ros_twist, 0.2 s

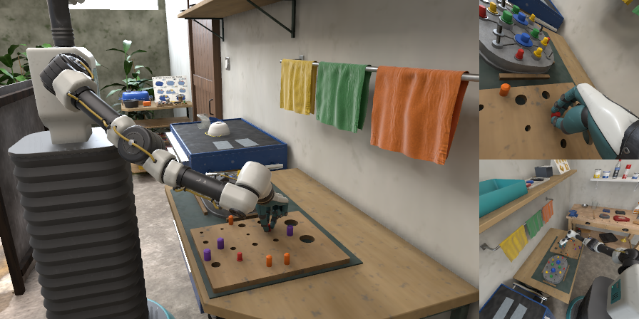R 537 -444 36, 5 5 -100, 69 72 7, 6, tips 15 35 125, 24 55 126, 7 57 126, -10 40 66, -22 39 59. Base. Camera 234 -1315 535, 24 92 -31, 97 -25 -2

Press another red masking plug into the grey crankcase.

twist: {linear: {x: 0.000, y: 0.000, z: 0.006}, angular: {x: 0.00, y: 0.00, z: 0.00}}
gripper: {position: 0.000}
thumb: {thumb_x: 0.000, thumb_y: 0.030, thumb_z: -0.003}
index: {index_x: -0.003, index_y: 0.008, index_z: -0.003}
middle: {middle_x: 0.005, middle_y: -0.019, middle_z: -0.008}
ring: {ring_x: 0.000, ring_y: 0.000, ring_z: 0.000}
little: {little_x: 0.000, little_y: 0.000, little_z: 0.000}
cmd_vel: {linear: {x: 0.000, y: 0.000}, angular: {z: 0.00}}
